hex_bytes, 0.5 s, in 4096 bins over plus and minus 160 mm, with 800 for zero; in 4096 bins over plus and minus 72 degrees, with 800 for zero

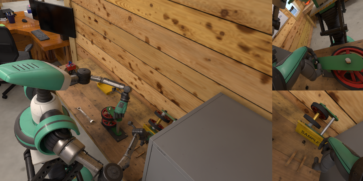R 148 1096 834, -2 100 0, 77 2 64, 17, tips 17 25 107, 17 69 108, 6 44 74, -10 40 66, -21 39 60. L -53 1041 1003, -1 100 1, 42 -1 91, 7, tips 22 -33 106, 17 -65 110, 7 -45 63, -10 -43 56, -22 -41 51. Base. Camera 1218, 5 62 79, 100 -7 0

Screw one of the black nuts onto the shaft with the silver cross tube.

92195F97F7EA80AB56D248008008008008008008008008008008008008008008009308D16C1800800800CDB7CF8637FE7F47A07F280080485380581684F7F58118377FF804801
